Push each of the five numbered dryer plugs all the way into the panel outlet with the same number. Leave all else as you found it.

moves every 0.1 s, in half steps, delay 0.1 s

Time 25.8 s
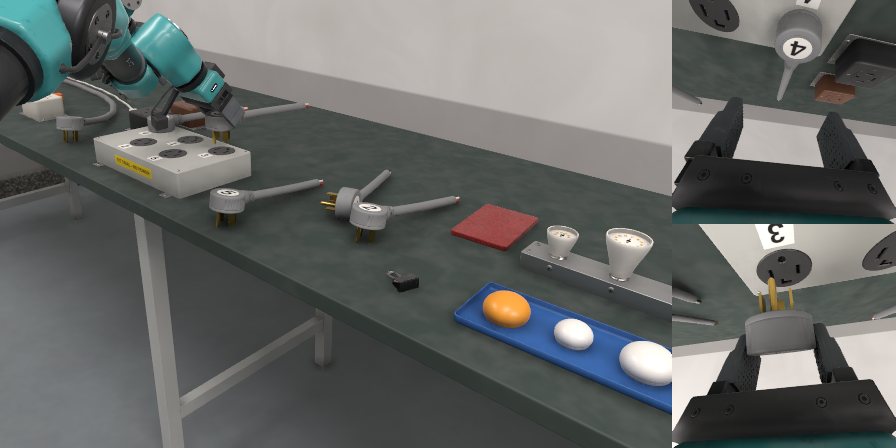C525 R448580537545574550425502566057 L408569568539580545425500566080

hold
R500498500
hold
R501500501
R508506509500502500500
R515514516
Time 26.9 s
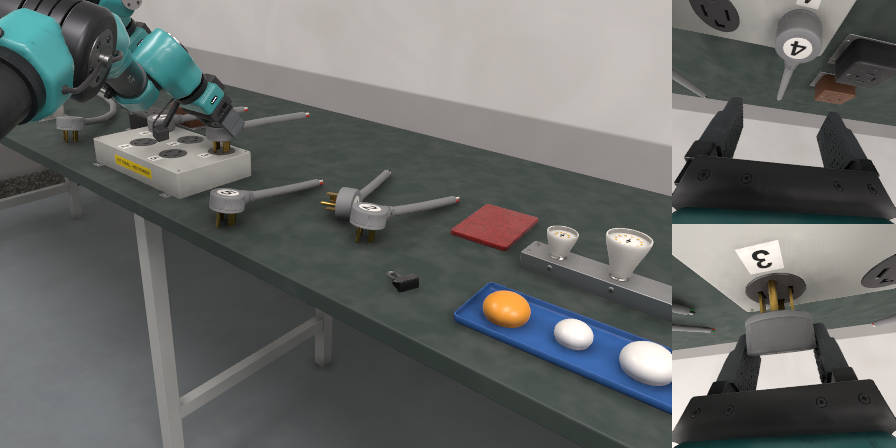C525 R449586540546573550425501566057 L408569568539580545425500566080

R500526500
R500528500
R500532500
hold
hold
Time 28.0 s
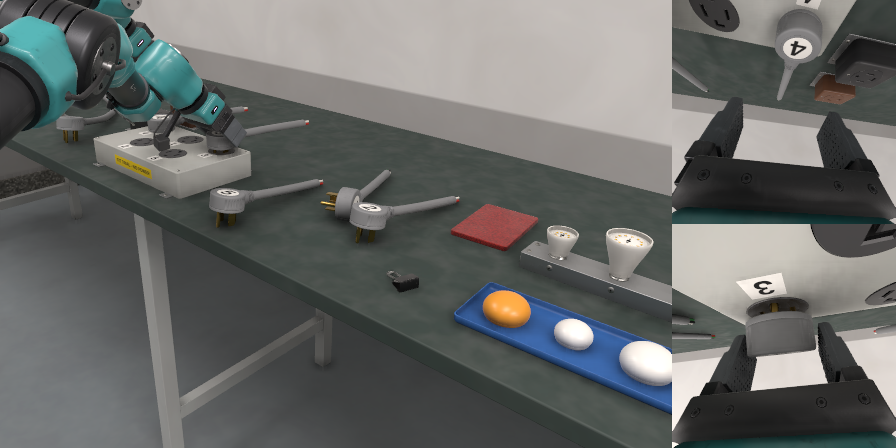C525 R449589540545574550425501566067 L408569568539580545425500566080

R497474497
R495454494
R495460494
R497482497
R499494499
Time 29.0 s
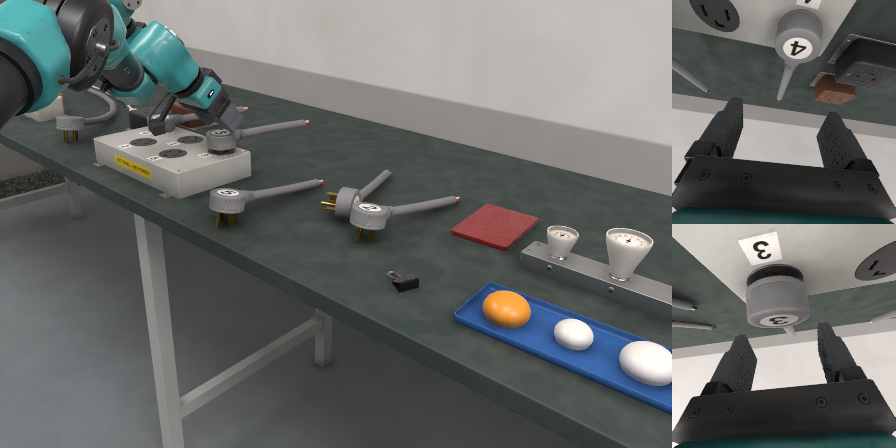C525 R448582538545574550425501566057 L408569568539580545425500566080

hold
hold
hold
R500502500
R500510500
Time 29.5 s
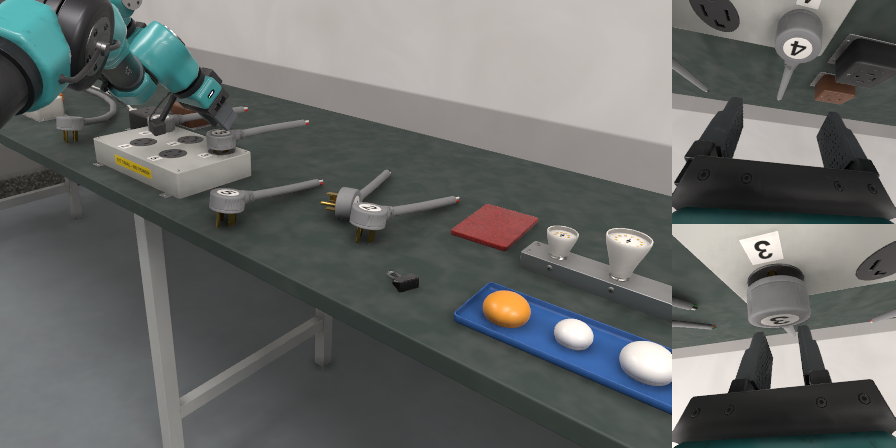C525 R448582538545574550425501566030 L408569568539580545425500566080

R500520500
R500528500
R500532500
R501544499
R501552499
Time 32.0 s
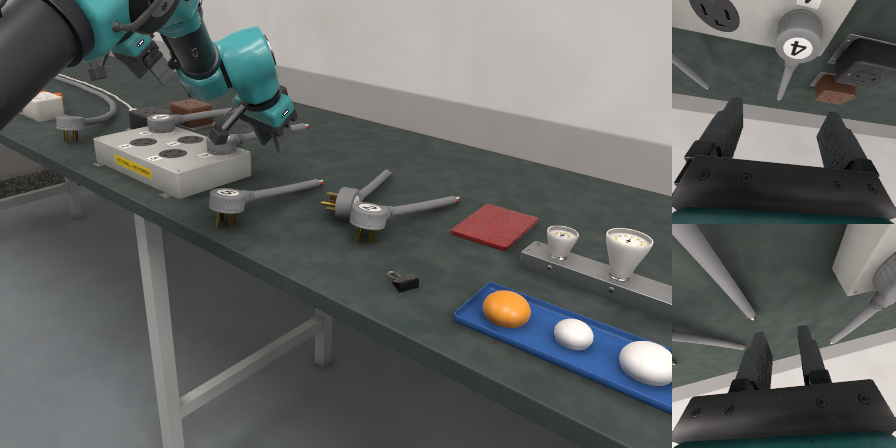C525 R480585513512586550418481553030 L408569568539580545425500566080

R567502443493484528500
R573502441493484528500
R573504438495484530500
R576504435493484528500
R577506436493486525500
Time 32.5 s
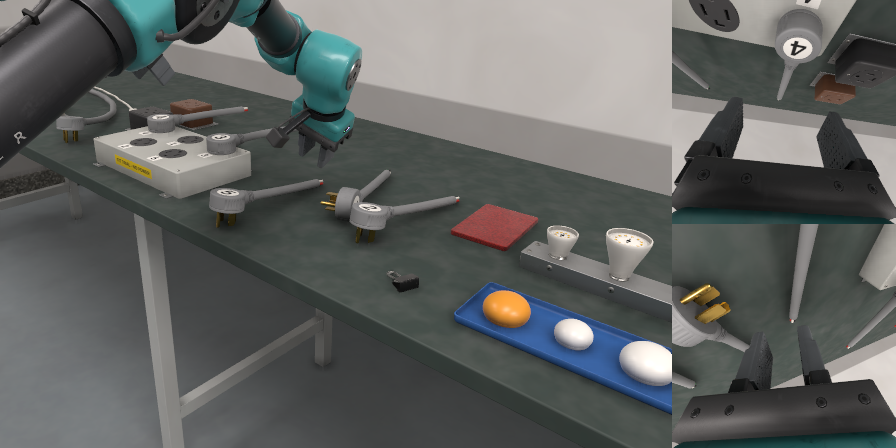C525 R499586496483587546418461543030 L408569568539580545425500566080

R579510438493488522500
R569514445495490518500
R551516458
R532516473498498504500
R513508488
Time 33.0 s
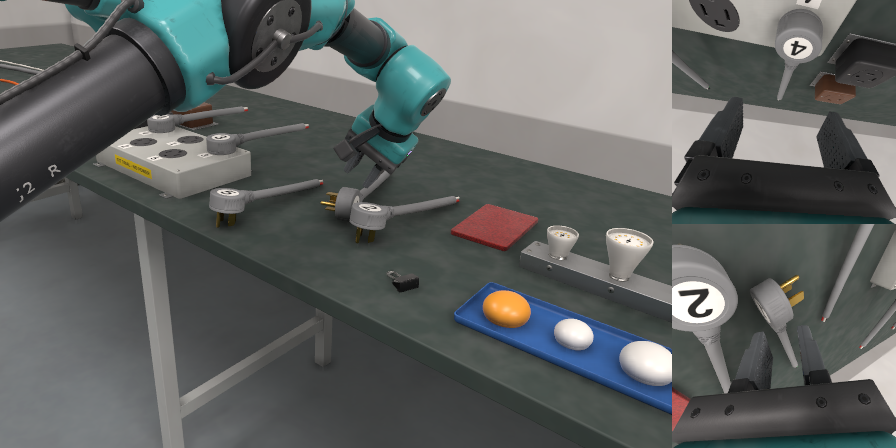C525 R516588482466585541422451537030 L408569568539580545425500566080

hold
hold
hold
R501512521497498494500
R500522541496496490500
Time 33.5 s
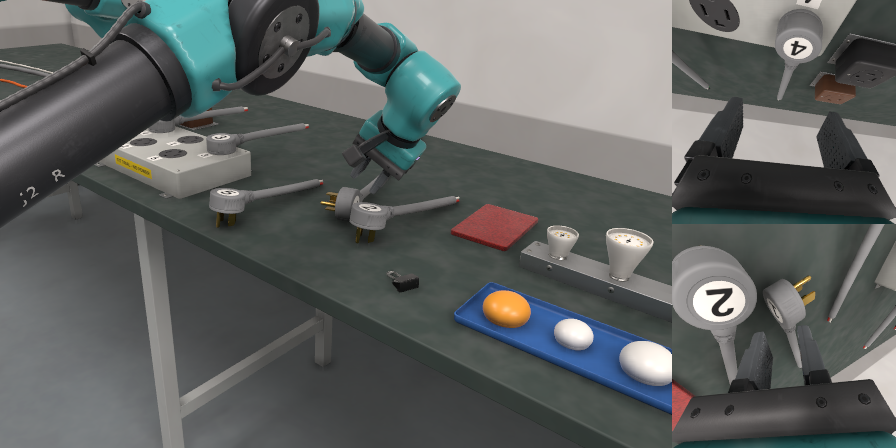C525 R517589482466585540422451537030 L408569568539580545425500566080

R499530552496494490500
R502530555496496490500
R495542554
R488546543500498497500
R490542528
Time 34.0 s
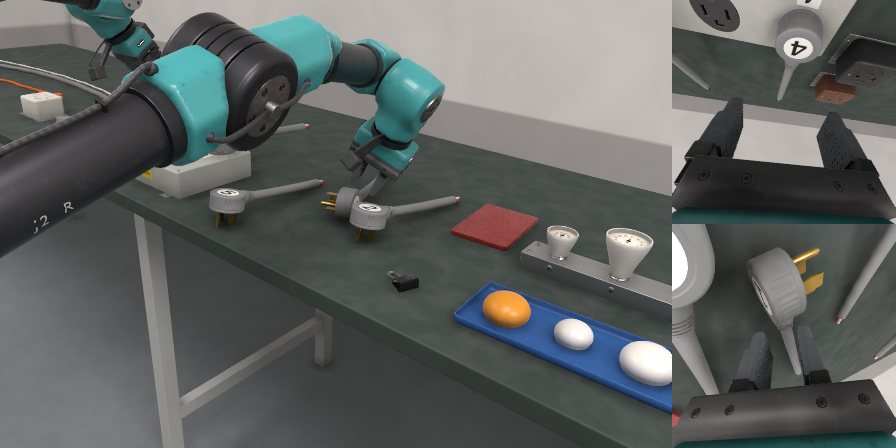C525 R516598496471589536417458536030 L408569568539580545425500566080

R492532518
R495518510
R498508504
hold
hold
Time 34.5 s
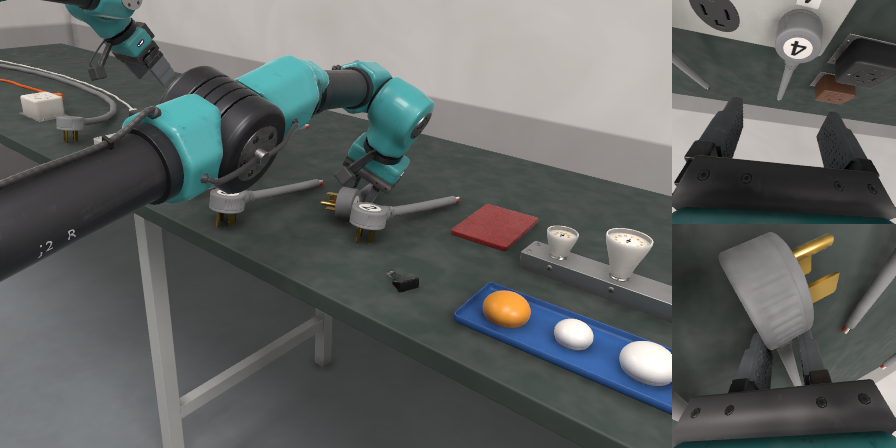C525 R515604499471589536416458535030 L408569568539580545425500566080

R500500500500500500481
hold
hold
hold
hold
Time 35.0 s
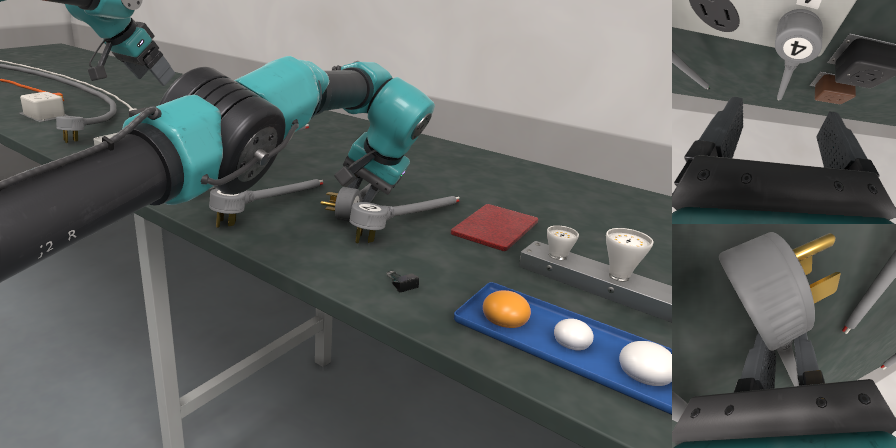C525 R515604499471589536416458535022 L408569568539580545425500566080

hold
R499494499492502488500
R497490494487502477500
R496486493481502471500
R496488493480504470500
R495488494480504470500
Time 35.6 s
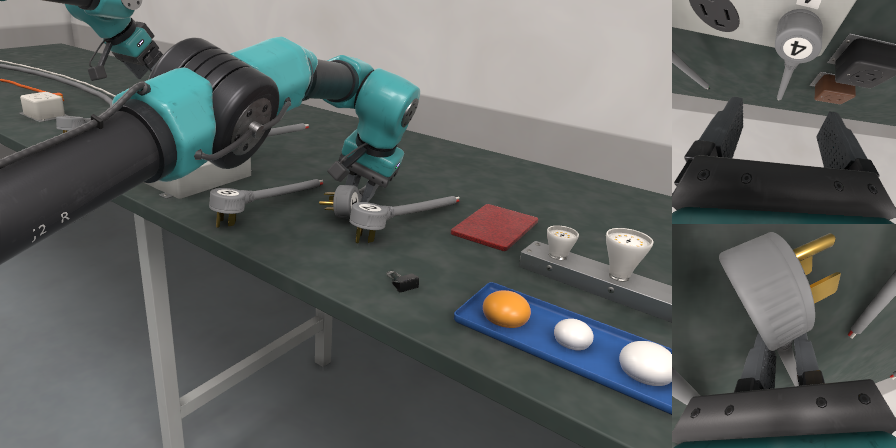C525 R515602498487595527411476540022 L408569568539580545425500566080

R496488493480502470500
R496490493480502470500
R493492493481502468500
R493492493481502468500
R493494493480504470500
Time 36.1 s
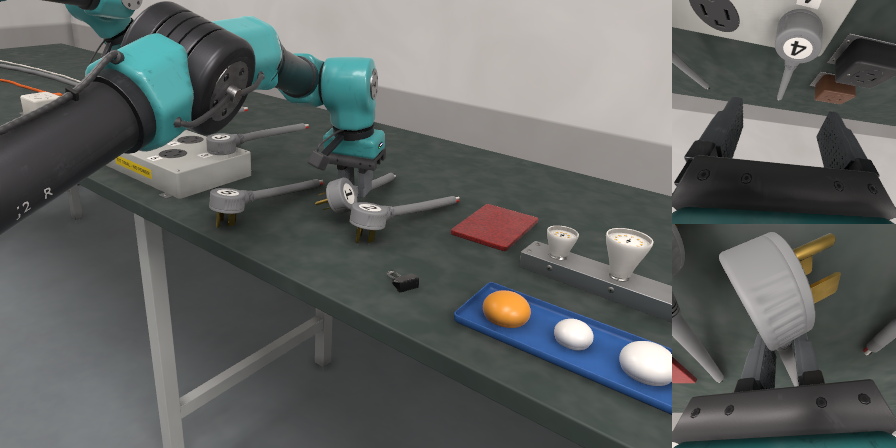C525 R513600496516598509410510543022 L408569568539580545425500566080

R492496491480504470500
R492496491480502470500
R493496493481502468500
R496500493481502468500
R496498493480502470500
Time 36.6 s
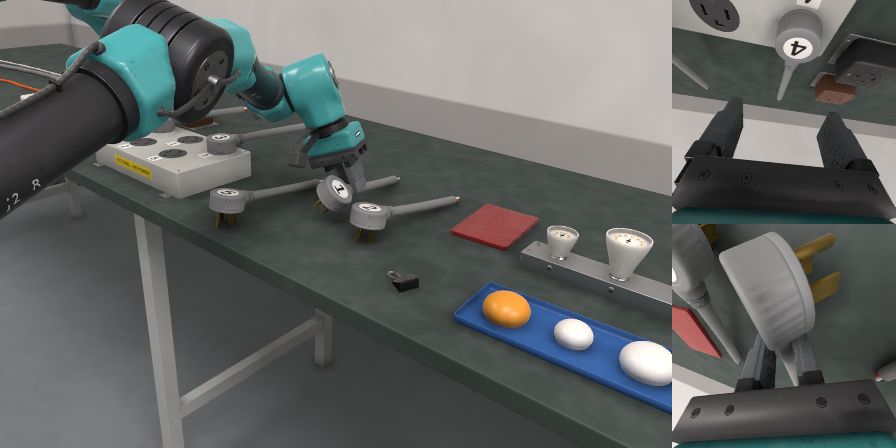C525 R512599494543590491419543541022 L408569568539580545425500566080

R493500493480502470500
R495500494481504468500
R496502493480504467500
R496506496479502468500
R497504497481502471500
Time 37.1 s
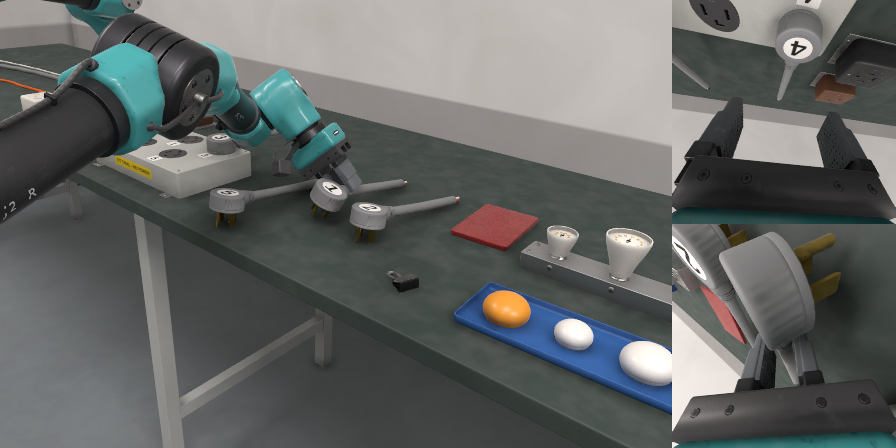C525 R510599492566570475437571532022 L408569568539580545425500566080

R499506496484502474500
R499508496487502480500
R500508497492500488500
R501504499497500494510
R500502500499500499509
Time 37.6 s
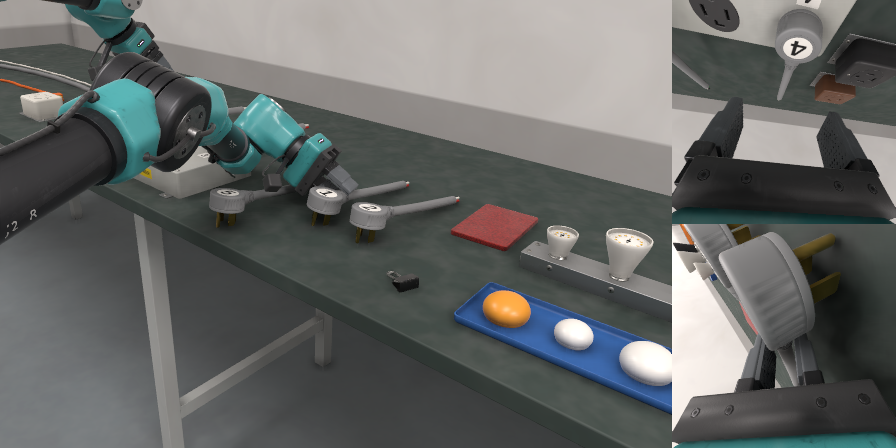C525 R510601491577554467451584523022 L408569568539580545425500566080

hold
R500502500
hold
hold
hold
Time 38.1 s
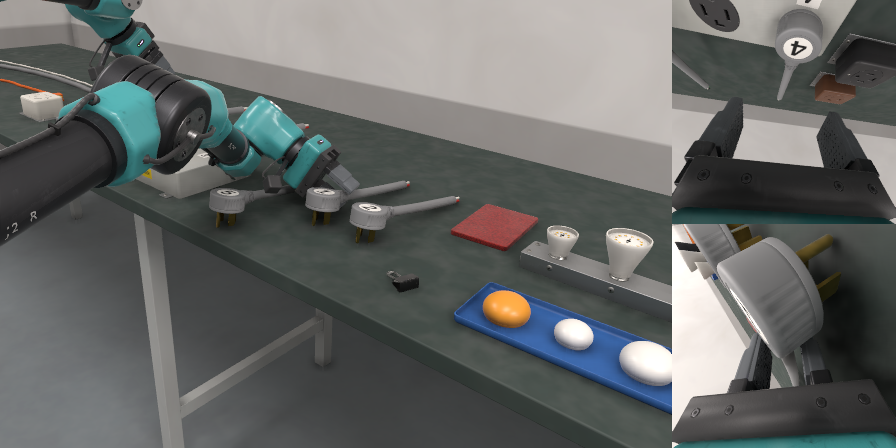C525 R510601491577554466452584523031 L408569568539580545425500566080

hold
hold
hold
hold
hold
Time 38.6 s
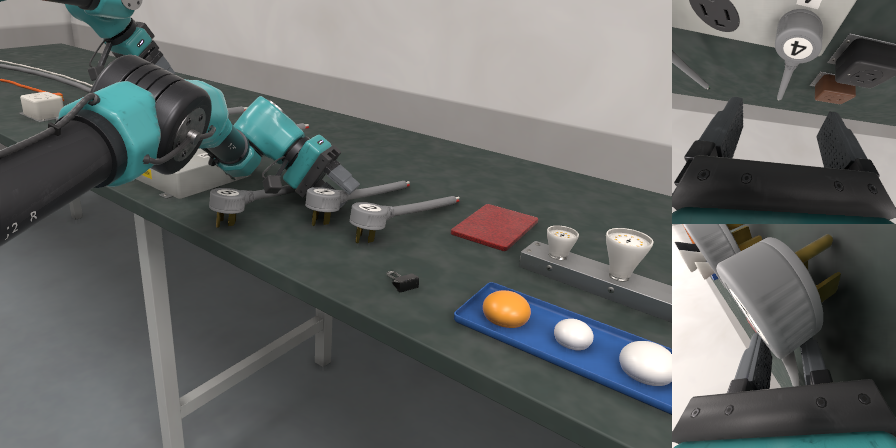C525 R510601491577554466452584523031 L408569568539580545425500566080

hold
hold
hold
hold
hold
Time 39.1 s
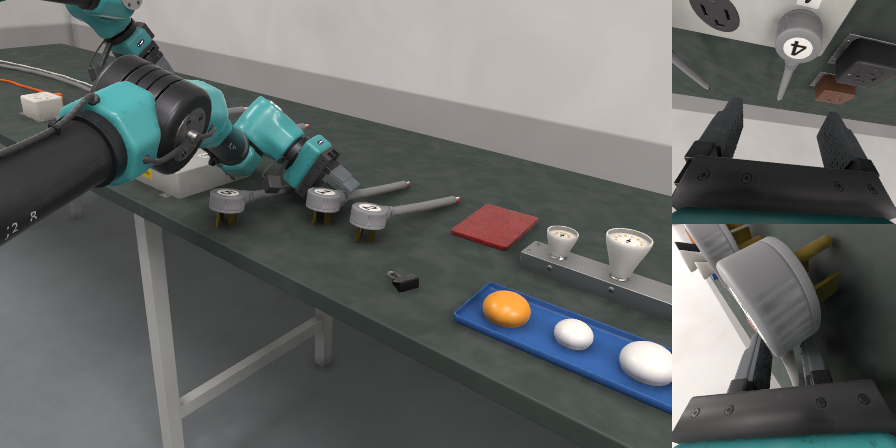C525 R510601491577554466452584523031 L408569568539580545425500566080

hold
R478484509504500502500 L522502480
R461466517507502505500 L547504457
R458450514514504515500 L565504440499500501500
R474446502522504523540 L570510435496500504500
R489432488527504527540 L578506428496500504500
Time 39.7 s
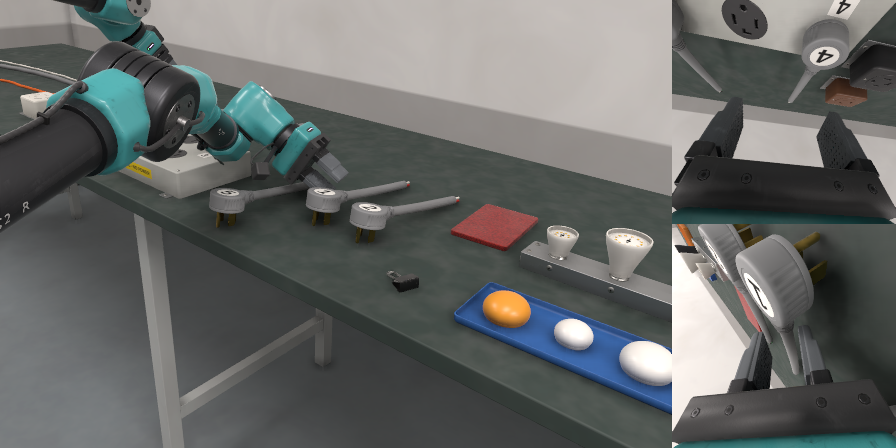C525 R503594494573561470446579530031 L418570558539581544425500566080

R504430475527506529540 L579508429496500504500
R522432456526506528536 L578510431496500504500
R535438440526504528500 L576510429494500505500
R547446427524504526500 L578508428493500504500
R553456421520504522500 L576510429493500504500
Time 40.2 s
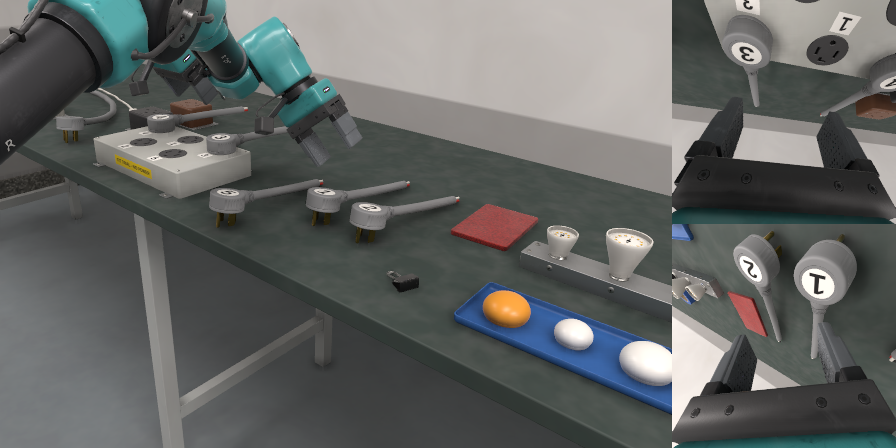C525 R508576483554583485431553549075 L439572539535585540425500566080

R558464416519504521500 L578512428493500507500
R558472416518504519500 L578510428493500507500
R561480413516504518500 L576508429494500505500
R561484410515504516500 L578510428494500505500
R561488410515502516500 L578512428494500505500
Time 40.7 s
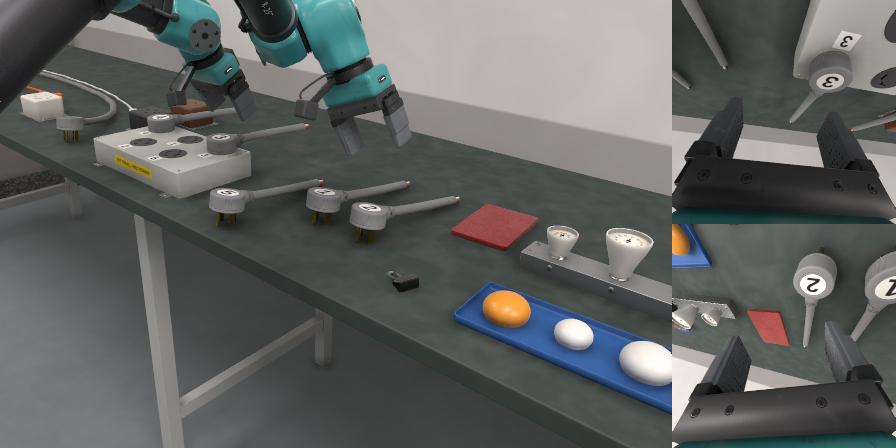C525 R523568460538593499426531559080 L460575519530589535424500566080

R561490410516502515500 L576510429493500504500
R561494410516504515500 L576512429493500504500
R560496412514504515500 L576512429494500505500
R560500412515502516500 L578512431494502505500
R556500416515502516500 L578512431496500504500
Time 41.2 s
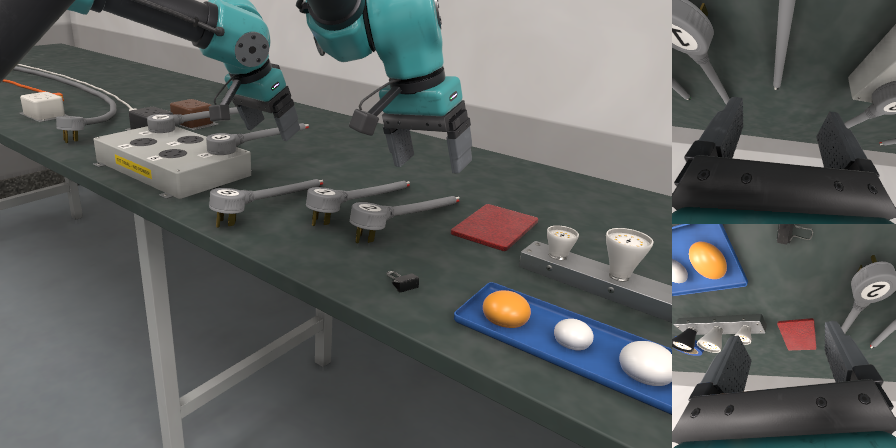C525 R540567435525596512424511564080 L480578500526592530425500566080

R545500428512502513500 L576516429496500504500
R532500449507502507500 L570516435
R518500472 L557518447499500501500
R505500493 L541518462
R500500500500500500500 L522512482
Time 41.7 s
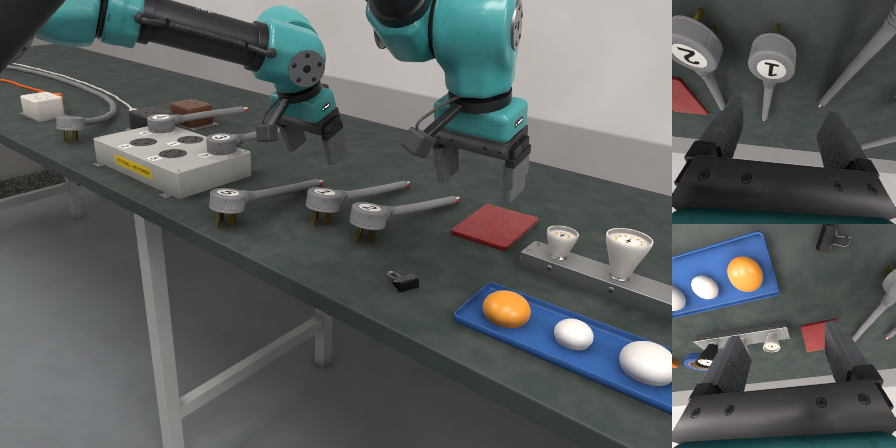C525 R548567421517597519425500566080 L498582483523594527425500566080

hold
L500500500
hold
L500504500
L500526503499502501500
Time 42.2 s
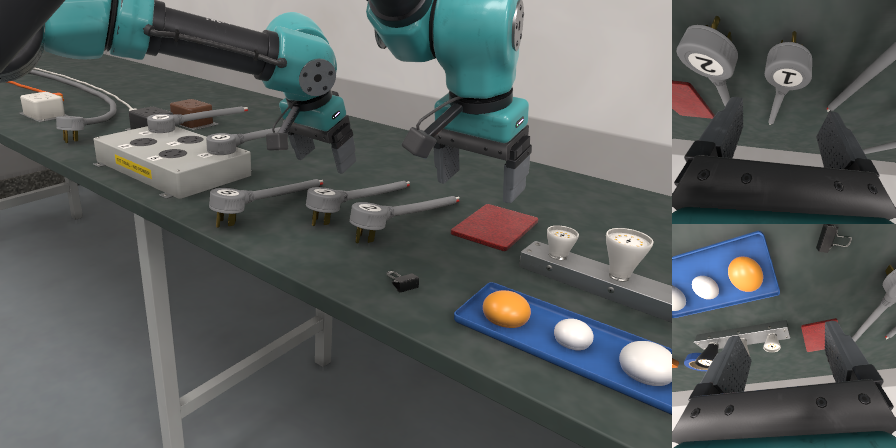C525 R548567421517597520425500566080 L500583481523593527425500566080

L503552506497504500500
L505566509
L505566509500502500500
L505554506
L504538504
